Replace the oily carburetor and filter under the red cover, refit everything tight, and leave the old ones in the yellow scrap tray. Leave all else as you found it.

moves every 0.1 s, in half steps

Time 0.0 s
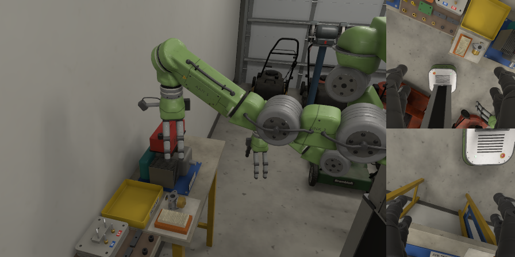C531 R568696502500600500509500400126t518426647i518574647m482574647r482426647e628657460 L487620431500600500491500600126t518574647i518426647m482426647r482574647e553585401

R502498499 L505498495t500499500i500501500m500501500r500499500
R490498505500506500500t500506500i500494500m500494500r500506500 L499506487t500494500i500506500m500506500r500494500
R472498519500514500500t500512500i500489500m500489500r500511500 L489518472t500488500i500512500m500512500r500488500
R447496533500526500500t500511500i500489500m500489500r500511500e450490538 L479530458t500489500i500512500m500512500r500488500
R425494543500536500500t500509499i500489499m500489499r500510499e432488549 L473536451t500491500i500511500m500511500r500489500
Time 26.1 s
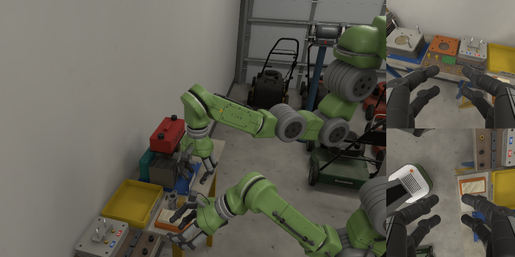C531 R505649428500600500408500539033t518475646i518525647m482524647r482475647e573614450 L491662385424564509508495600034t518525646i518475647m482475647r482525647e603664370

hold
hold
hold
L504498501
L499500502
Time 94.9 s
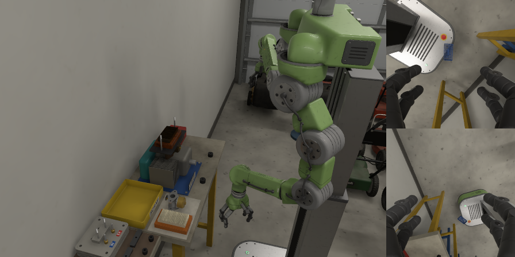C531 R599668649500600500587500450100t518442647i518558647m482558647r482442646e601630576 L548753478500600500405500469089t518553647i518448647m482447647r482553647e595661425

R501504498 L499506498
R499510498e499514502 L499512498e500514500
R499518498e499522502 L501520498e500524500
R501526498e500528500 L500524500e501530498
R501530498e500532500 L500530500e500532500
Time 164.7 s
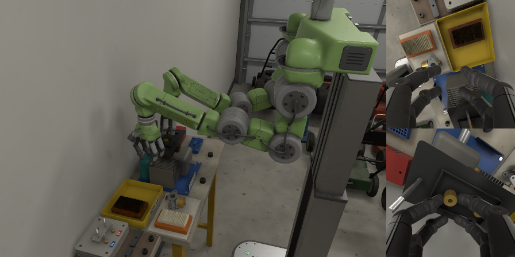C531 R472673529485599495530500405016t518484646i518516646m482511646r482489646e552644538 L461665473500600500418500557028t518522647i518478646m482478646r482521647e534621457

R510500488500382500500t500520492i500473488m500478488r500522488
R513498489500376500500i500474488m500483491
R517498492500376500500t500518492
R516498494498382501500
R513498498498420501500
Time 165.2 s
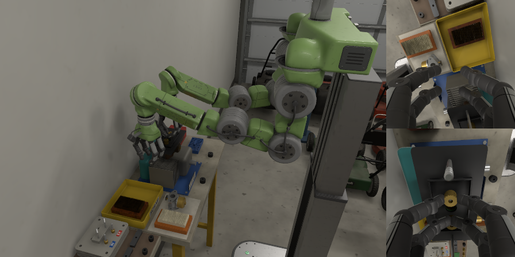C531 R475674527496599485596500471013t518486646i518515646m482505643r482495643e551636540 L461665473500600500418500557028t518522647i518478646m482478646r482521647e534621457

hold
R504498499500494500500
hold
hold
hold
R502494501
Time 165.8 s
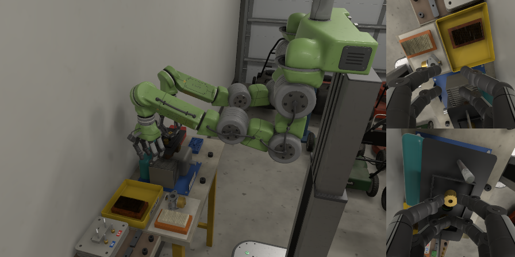C531 R476673526499599484600500495013t518486646i518515646m482505643r482495643e550634540 L461665473500600500418500557028t518522647i518478646m482478646r482521647e534621457

R504490501
R504486501
R504486501
R502486501
R502486499
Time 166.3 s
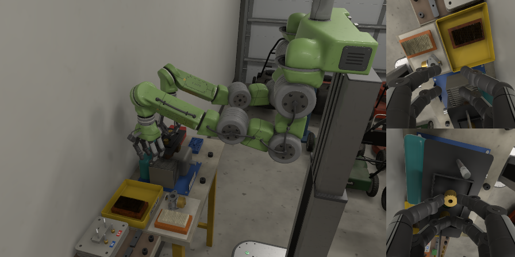C531 R476671527499599484600500495013t518486646i518515646m482505643r482495643e550633540 L461665473500600500418500557028t518522647i518478646m482478646r482521647e534621457

R502488499
hold
hold
hold
R505478505 L505482505e493500504
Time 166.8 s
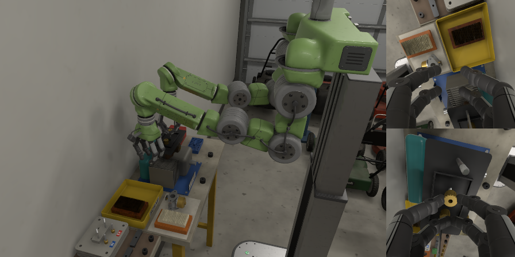C531 R476669526500599484600500495013t518486646i518515646m482505643r482495643e550632540 L461665473500600500418500557028t518522647i518478646m482478646r482521647e534621457

R509454511500498500500e497482503 L508464515500504500500e492494506
R518432524500492500500e493490504 L515458534502516499500e492484512
R530426540500488500500 L524464555505530495500
R547446561500482500500 L529464573506540493500
R563482576501474498500 L534468585506544493500
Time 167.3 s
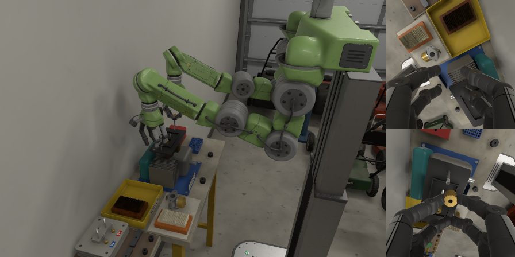C531 R481655534500599484600501503013t518486646i518515646m482505643r482495643e554622543 L465657484503600502430500571028t518522647i518478646m482478646r482521647e534616460

R569520580501472498500 L534474591506546493500e490484537
R568542576501472498500 L536484593507544491500
R564564566501476498500 L534500593505544491500
R559574556500478500500 L532510590505544491500
R557584548500480500500 L529526579504542493500
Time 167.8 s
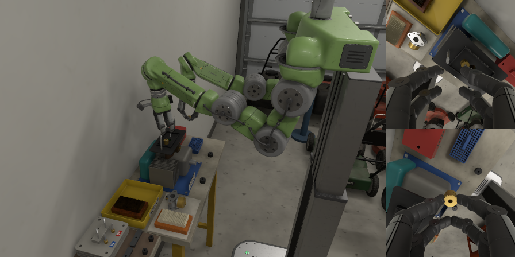C531 R497667553504599484597501525013t518486646i518515646m482505643r482495643e568627549 L473654508512599503464501593028t518522647i518478646m482478646r482521647e532612470

R556586543502482499500 L525538565504538493500
R557588539502482499500e543558502 L519550541504524495500e493512519
R560586538500482500500 L512554522
R561586534500482500500 L507550506
R562584532502482501500 L502538501
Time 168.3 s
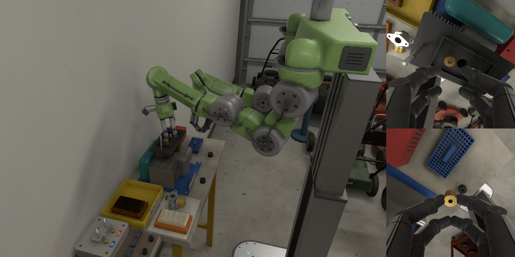C531 R512690564506599485591501541013t518486646i518515646m482505643r482495643e581640549 L477666519516599503481501598028t518522647i518478646m482478646r482521647e531617476

R562586530502482499500 L501522496
R562584530500482500500
R559580527500484500500
R554570522502484501500
R539554515502488501500 L502500499
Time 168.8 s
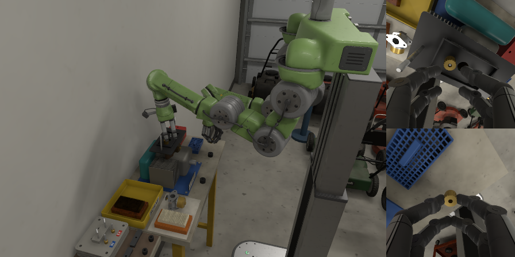C531 R528712572509599486583500556013t518486646i518515646m482505643r482495643e592649547 L477669518516599503481500598028t518522647i518478646m482478646r482521647e531619475

R526540510500492500500
R513532504
R510530501
R506528500502500501500
R504526501
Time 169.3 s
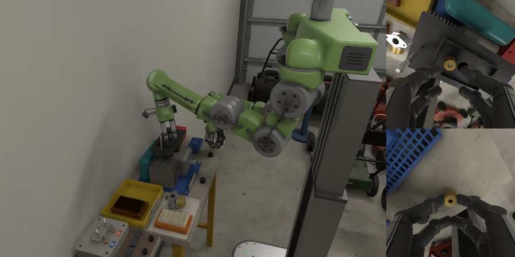C531 R531720573509599486582500558013t518486646i518515646m482505643r482495643e594652546 L477670518516599503481500598028t518522647i518478646m482478646r482521647e531619475

R502516499
hold
hold
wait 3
L501498496
hold
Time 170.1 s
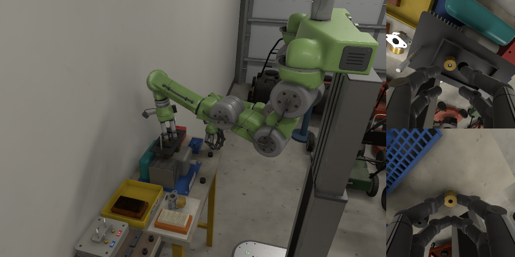C531 R531722573509599487582500558012t518486646i518515646m482505643r482495643e594653546 L477670518516599503481500598028t518522647i518478646m482478646r482521647e531619475

hold
hold
Rt500518491i499475489 L501508498499500502500
L501518498
L503524497
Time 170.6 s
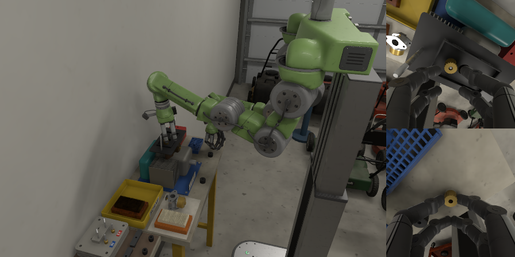C531 R531722573509599487582500558012t518486646i518515646m482505643r482495643e594653546 L477672518515599503481500598028t518522647i518478646m482478646r482521647e532621475

L503522497t500497500i500502500m500502500r500497500
L501512498t500491500i500508500m500508500r500492500
Lt500496500i500503500m500503500r500498500
Lt500494498i500509498m500509498r500491497
Lt500489495i500516494m500516494r500484493
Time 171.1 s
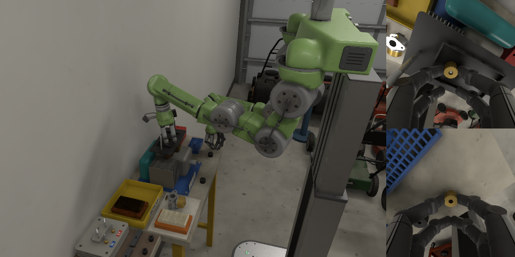C531 R531722573509599487582500558012t518487646i518515646m482505643r482495643e594653546 L477675518515599503481500598016t518516646i518484646m482486645r482514645e532623475

Lt500483492i500524489m500524489r500475489
Li500523489
Lt500482492i500524489m500515493r500485493
hold
hold
Lm500515492
hold
L502496499
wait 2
Rt500509496i499487495m500492496r500508496 L501496504500450500500
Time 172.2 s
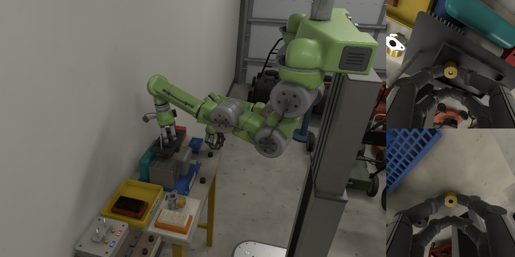C531 R531722573509599487582500558012t518487646i518515646m482505643r482495643e594653546 L477675518515599503481500598013t518514646i518485646m482494643r482505642e532623475

Rt500499500i500499500m500499500r500501500 L497496510500400500500
Ri500501500m500501500r500499500 L495496511502376501500
Rt500499500i500501500m500501500r500499500 L491496508501374502500
Rt500499500i500502500m500502500r500498500 L490496505500374500500
R501494498t500498500i500502500m500502500r500498500 L489496503500376500500
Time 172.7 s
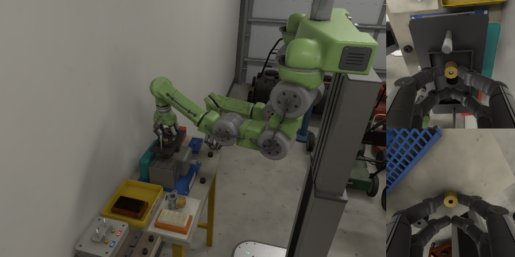C531 R531722573509599487582500558018t518484646i518518647m482508643r482492644e594653546 L474674521504599515403500526013t518515646i518486646m482494643r482505642e534635473

R500476500t500493500i500506500m500509501r500490501 L488496499500374500500
R498456499t500497500i500502500m500507502r500492502 L487496496500374500500
R488446499502508501500t500493500i500506500m500512502r500488502 L488496492500374500500
R475440499504516501500t500490500i500510500m500515502r500485502 L491496489500382500500t500486495i500518492m500511495r500489495
R454432499504528499500t500485500i500515500m500519501r500481501 L496496493500424500500t500495498i500507497m500504498r500496498
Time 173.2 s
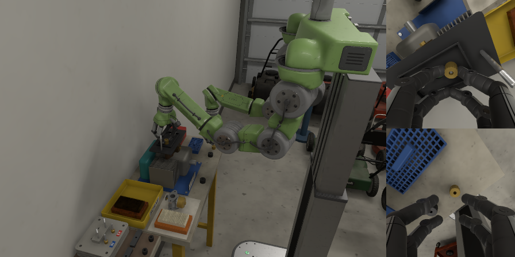C531 R527711574507599488586500551038t518472646i518527647m482523646r482476646e593650547 L469674520489599511430500428013t518515647i518486646m482494643r482505643e535643474

R440422499506536500500t500483500i500518500m500521501r500480501 L501496496500478500500t500501500i500499500m500499500r500501500
R431416501508540502500t500482500i500519500m500521500r500480500 L508488502500544500500m500499500r500501500
R429416500508542502500t500482500i500519500m500520500r500480500 L513482504498596499500t500501500i500498500m500499500r500502500e488482497
R429414500508542502500t500482500i500519500m500519500r500481500 L516484502500620500500t500502500i500498500m500498500r500502500
R429414500508542500500t500483500i500519500m500519500r500481500 L516494502500626500500t500502499i500498500
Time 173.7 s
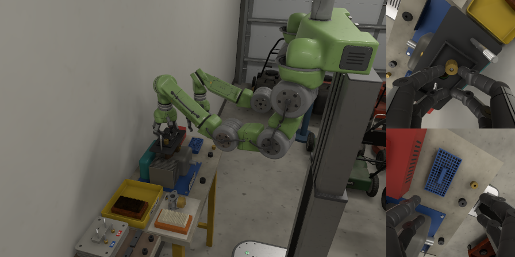C531 R510692574503600492598498520089t518447647i518552647m482551647r482449647e579643551 L471672521495599515405500470018t518518647i518484646m482492643r482508643e534641474

R429416500508542502500t500486500m500515500r500485500 L517500499500626500500t500501499m500496500r500503500
R429416500508542502500e434448514 L516500494500626500500i500499500m500494502r500507502e494478500
R432418499506540502500 L515498492500624500500i500499500m500493502r500508503
R438424499506536502500 L513498489500624500500t501499501i500502501m500497503r500504504
R452442499506528502500t500501500 L515508485500626500500t501497501i500504501m500501502r500500502
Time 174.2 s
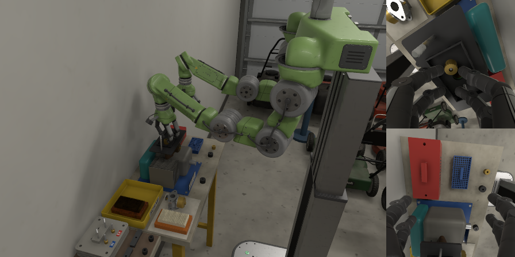C531 R492671575501600498599499484116t518433647i518565647m482566647r482434647e562630554 L475672520511599510431500573021t518519646i518482646m482485645r482515646e532631474

R467456499504520501500 L511514484500618500500t500496501r500497501
R485476500502510501500 L507510490500576500500t500495500i500503500m500504500r500496500
R498490499501504502500e491498502 L505502497500522500500t500495498i500507497m500505498r500494498e499480502
L501500504499456502500t500489495i500517492m500514493r500485493
Re501488498 L500500508499404502500t500483491i500527486m500522488r500478488
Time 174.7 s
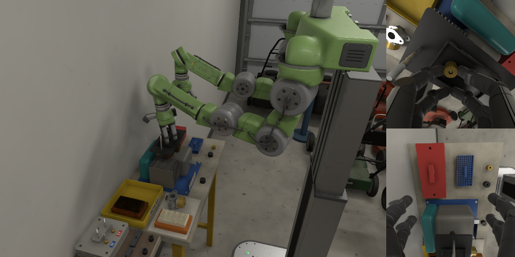C531 R487665575500600500597500474115t518434647i518565647m482566647r482434647e558627555 L476674519514599506460500591014t519515646i518485647m482493643r482506644e532625475

L495498511502378501500i500528486r500481489
L491498510502374501500t500482492m500518491
L488498505502374501500r500483491
L487498502500374500500
L487498501500374500500
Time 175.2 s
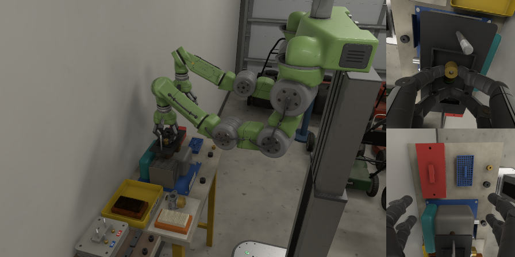C531 R487665575500600500597500474115t518434647i518565647m482566647r482434647e559625555 L473674521500599515400500504013t518515646i518486646m482495643r482505643e534639473

L487498496500374500500
L488498492500376500500
L491498489500384500500t500486494i500520491m500513493r500487493
L495498490502424501500t500495498i500507498m500505498r500495498
L501496496500476500500t500501500i500499500m500499500r500501500
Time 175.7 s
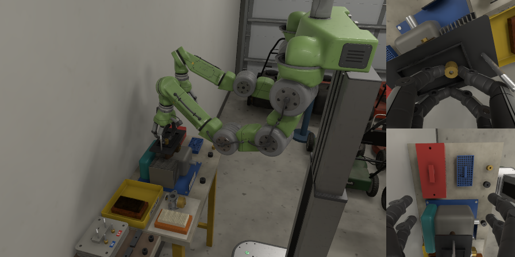C531 R487665575500600500597500474115t518434647i518565647m482566647r482434647e559625554 L469674520488599511434500425015t518516646i518485647m482494644r482506644e535645474

L508490500500544500500t500501500m500499500r500501500
L513482504500596500500t500502500i500499500m500498500r500501500
L515484504500620500500t500502500i500498500m500498500r500502500
L516492502500624500500i500497500m500498500r500502500
L517500499500626500500t500501500m500494501r500507501
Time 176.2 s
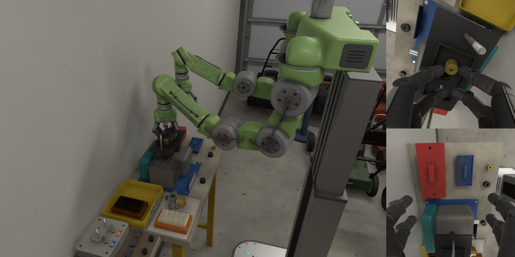C531 R487665575500600500597500474115t518434647i518565647m482566647r482434647e559625555 L472672521498599515400500492020t518519647i518483647m482491644r482508644e534639473

L518500495500626500500m500492502r500508502
L517498492500626500500i500499500m500492502r500508502
L513498489500624500500t500497500i500503500m500499502r500501502
L513506485499624502500t500495500i500505500m500502501r500498501
L511514484500618500500t500495500
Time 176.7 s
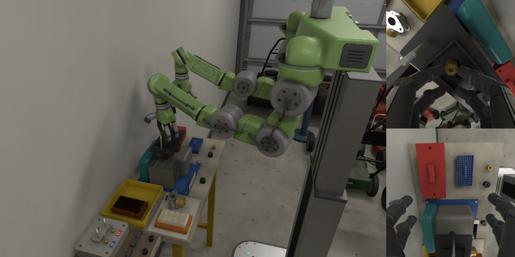C531 R487665575500600500597500474115t518434647i518565647m482566647r482434647e559625554 L476673519514599506459500591017t518517647i518484647m482486646r482514646e532627474

L507512490500576500500t500498500i500505500m500504500r500496500
L503504497500522500500t500495498i500506498m500505498r500495498
L499502502500456500500t500489495i500516493m500514494r500486494
L497500510500406500500t500483493i500525488m500520490r500480490
L493500510500380500500t500484493i500523489m500515492r500484492e505544489
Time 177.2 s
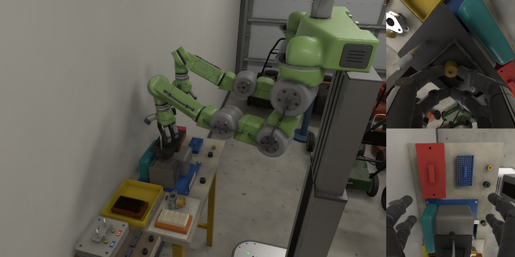C531 R487665575500600500597500474115t518434647i518565647m482566647r482434647e559625555 L476674520512599509441500581014t518515646i518485646m482494643r482506643e532628474

L491498508502374501500t500483492i500524488m500515492r500485492
L488498505502374501500t500483492i500525487m500516491r500484491
L487498502500374500500i500525488
L488498499500374500500
L487498496500374500500
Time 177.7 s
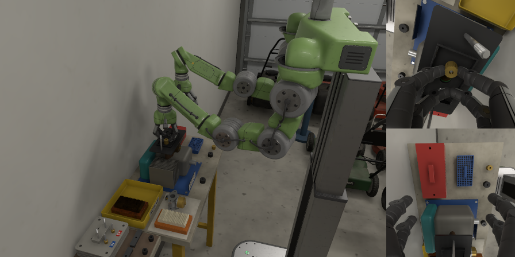C531 R487665575500600500597500474115t518434647i518565647m482566647r482434647e559625555 L472674521497599515402499482013t518515646i518486646m482495643r482505643e534640473

L488498492500374500500
L491498489500382500500t501487494i500519492m500512494r500488494
L496498491500424500500t500495498i500507498m500504498r500496498
L500498494500470500500t500501500i500499500m500499500r500501500
L503498497500494500500t500501500i500499500m500499500r500501500
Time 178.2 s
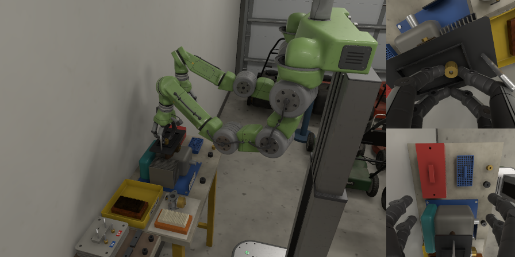C531 R487665575500600500597500474115t518434647i518565647m482566647r482434647e559625555 L469674520488599510435499424016t517517647i518484646m482493643r482507644e535645474

Lt500502500i500499500m500498500r500501500
Lt500502500i500498500m500498500r500502500
Lt500503500m500498500r500502500
Lt500502500r500502500
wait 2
R503500497 Lt500499500m500495501r500505501
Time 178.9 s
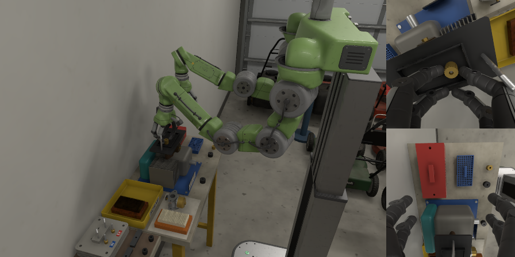C531 R487665575500600500597500474115t518434647i518565647m482566647r482434647e559625555 L469674520488599510435499424022t518520647i518482647m482490644r482510644e535645474

Lt501499500i500499500m500493502r500507502
Lm500492502r500508502
R501498498 Lm500494502r500506502
hold
L504494501500526500500
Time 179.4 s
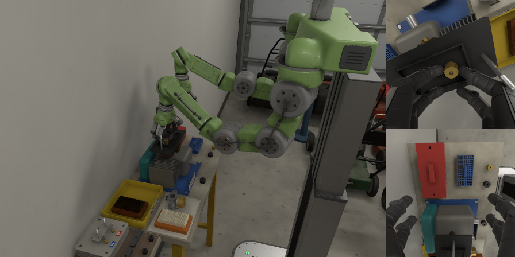C531 R487665575500600500597500474115t518434647i518565647m482566647r482434647e558626554 L469674520488599510435499424022t518519647i518481647m482482646r482518646e535645474

L509486505500574500500
L515486504500612500500
L518492503500624500500
L517496499500624500500
L518498497500626500500
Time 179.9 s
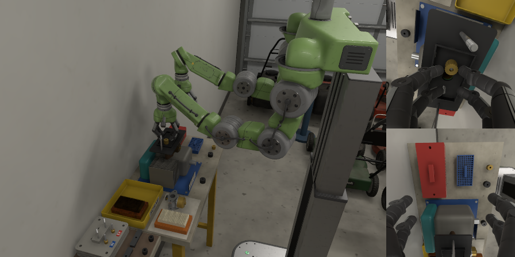C531 R487665574500600500597500474115t518434647i518565647m482566647r482434647e559626554 L473672521502599515401500514022t518519647i518481647m482481646r482519646e534638473

R502498499 L516498494500626500500
L515498490500626500500
L514502487500624500500t500495500i500505500m500504500r500496500
L511510484500624500500
L508514488500598500500t500495500i500505500m500504500r500496500
